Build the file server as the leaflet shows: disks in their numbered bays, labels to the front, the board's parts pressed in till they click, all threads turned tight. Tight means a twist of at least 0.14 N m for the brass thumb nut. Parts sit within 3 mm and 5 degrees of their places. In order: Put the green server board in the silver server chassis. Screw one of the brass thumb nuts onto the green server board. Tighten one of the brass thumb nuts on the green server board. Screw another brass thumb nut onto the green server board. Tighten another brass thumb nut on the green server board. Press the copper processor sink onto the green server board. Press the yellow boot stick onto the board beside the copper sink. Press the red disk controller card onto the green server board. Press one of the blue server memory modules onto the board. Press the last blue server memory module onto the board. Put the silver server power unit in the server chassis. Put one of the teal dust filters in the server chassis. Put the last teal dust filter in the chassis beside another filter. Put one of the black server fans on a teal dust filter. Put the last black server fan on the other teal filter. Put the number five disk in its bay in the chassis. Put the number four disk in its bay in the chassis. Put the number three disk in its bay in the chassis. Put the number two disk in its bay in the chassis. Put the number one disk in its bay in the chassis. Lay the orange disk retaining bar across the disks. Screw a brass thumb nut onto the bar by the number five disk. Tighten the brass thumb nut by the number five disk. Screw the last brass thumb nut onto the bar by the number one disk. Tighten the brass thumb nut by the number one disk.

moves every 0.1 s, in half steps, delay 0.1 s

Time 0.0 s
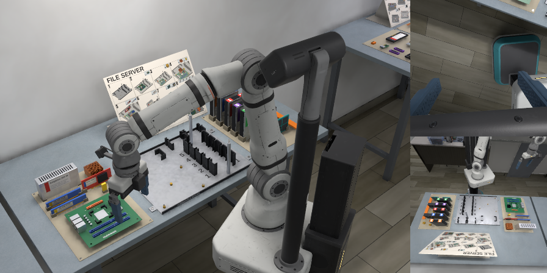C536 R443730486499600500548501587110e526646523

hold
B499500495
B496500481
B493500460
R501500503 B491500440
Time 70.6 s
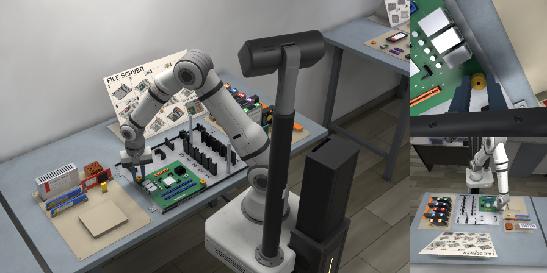C536 R431795589499600500401499486021e487666564

R500498500500610500500
R500498500500610500500
R500498500500610500500
R500498500500612500500
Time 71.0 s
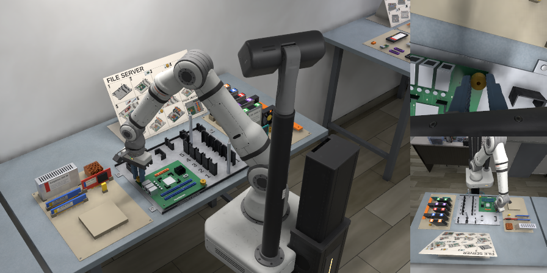C536 R431795589499600500422499562021e487666564

R500498500500612500500
R500498500500610500500
R500498500500610500500
R500498500500610500500
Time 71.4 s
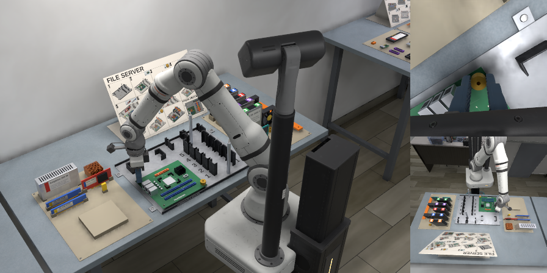C536 R431795589499600500492500600021e487666564

R500498500500610500500
R500498500500610500500
R500498500500610500500
R500498500500610500500
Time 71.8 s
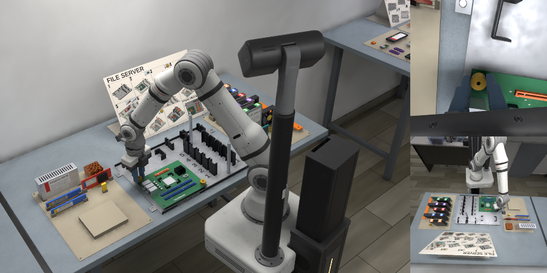C536 R431795589499600500568500574021e487666564

R499498502500610500500
R499498502500610500500
R499498502500610500500
R500498500500612500500
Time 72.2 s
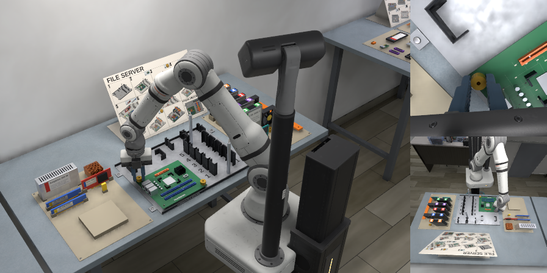C536 R431795589499600500600501501021e487666564

R500498500500612500500
R500498500500610500500
R500498500500610500500
R500498500500610500500
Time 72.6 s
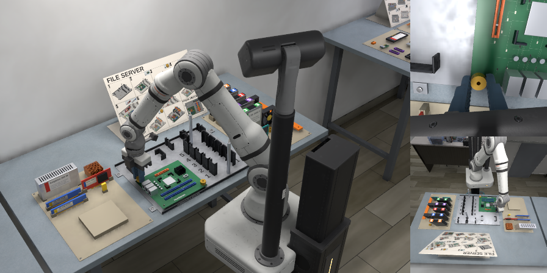C536 R431795589499600500569501428021e487666564

R500498500500610500500
R500498500500602500500
R500498500500566500500
hold
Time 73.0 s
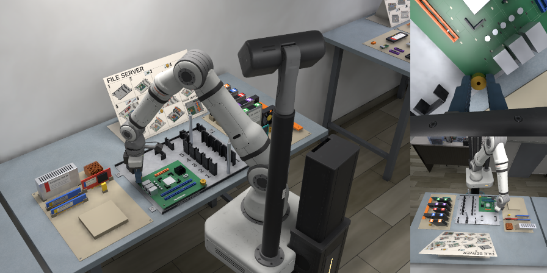C536 R431795589499600501497501400021e487666564

hold
hold
R500498500500458500510
R500498500500416500507
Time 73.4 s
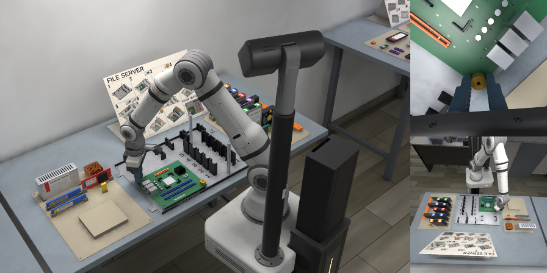C536 R431795589499600501486500401021e487666564

R500498500500400500500
R502498501500400500500
R502500501500400500500
R500500500500400500500
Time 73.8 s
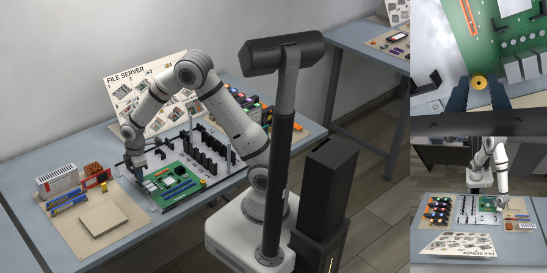C536 R431795590499600501551501414028e487666564

R500500500500400500500
R500500500500398500500
R500500500500398500500
R500500500500400500500
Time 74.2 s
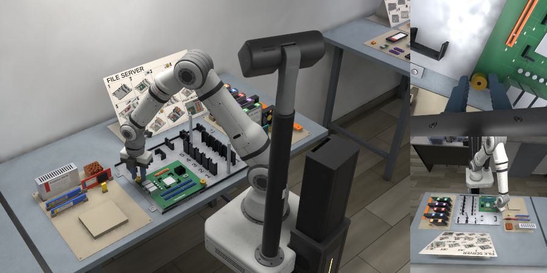C536 R431795590499600501596501471028e487666564

R501500498501400498500
R503498499501400498500
R500498500500400500500
R500500500500398500500
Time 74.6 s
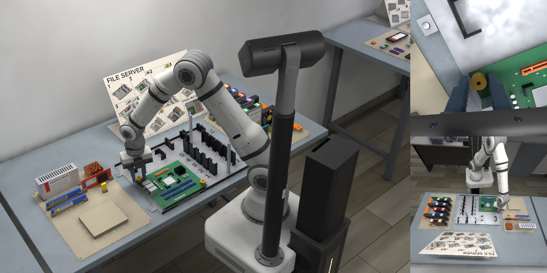C536 R431795589500600501590500544028e487666564

R500500500500398500500
R500500500500400500500
R500500500500400500500
R500500500500400500500
